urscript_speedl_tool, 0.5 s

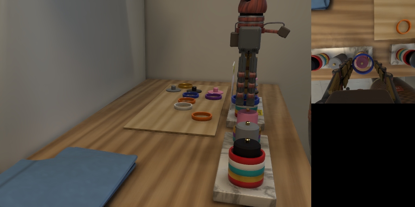R 237 215 831, 0 100 1, 27 0 96, 71. Base. Camera 372, 0 27 96, 100 1 0

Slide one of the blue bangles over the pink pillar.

speedl(in_tool([-0.016, -0.007, 0.008, 0.00, 0.00, 0.00]), a=5)
rq_move(136)
set_base([0.000, 0.000, 0.000])
